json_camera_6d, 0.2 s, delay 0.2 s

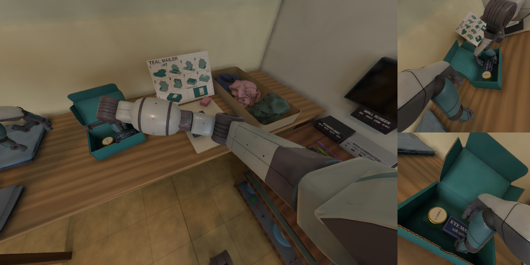R -405 0 714, 0 66 76, -55 -63 55, 64, tips 21 16 153, 30 100 154, 6 100 154. L -615 15 498, -4 60 80, -32 75 -58, 50, tips 21 -10 153, 21 -106 155, 9 -54 93. Base. Camera 591, 0 -65 -76
{"right": {"position": [-0.405, 0.000, 0.714], "rotation": [-0.836, 0.415, -0.358, -0.548, -0.631, 0.549], "gripper": 0.064, "thumb": [0.021, 0.016, 0.153], "index": [0.030, 0.100, 0.154], "middle": [0.006, 0.100, 0.154]}, "left": {"position": [-0.615, 0.015, 0.498], "rotation": [0.948, 0.276, -0.159, -0.316, 0.749, -0.582], "gripper": 0.050, "thumb": [0.021, -0.010, 0.153], "index": [0.021, -0.106, 0.155], "middle": [0.009, -0.054, 0.093]}, "base": [0.000, 0.000, 0.000]}

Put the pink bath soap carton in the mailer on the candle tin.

{"right": {"position": [-0.373, -0.044, 0.658], "rotation": [-0.822, 0.431, -0.372, -0.570, -0.621, 0.538], "gripper": 0.065, "thumb": [0.022, 0.015, 0.153], "index": [0.030, 0.100, 0.154], "middle": [0.006, 0.101, 0.154]}, "left": {"position": [-0.615, 0.015, 0.497], "rotation": [0.948, 0.276, -0.159, -0.316, 0.749, -0.582], "gripper": 0.050, "thumb": [0.021, -0.010, 0.153], "index": [0.022, -0.106, 0.155], "middle": [0.009, -0.054, 0.093]}, "base": [0.000, 0.000, 0.000]}
